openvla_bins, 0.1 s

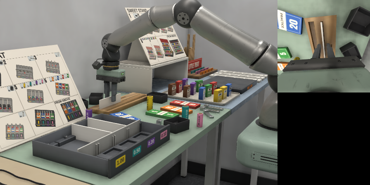R -115 23 1545, -3 98 22, -87 -13 48, 20. Base. Camera 415, 2 -97 -22

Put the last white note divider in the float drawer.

128 128 128 129 129 126 0 128 128 128
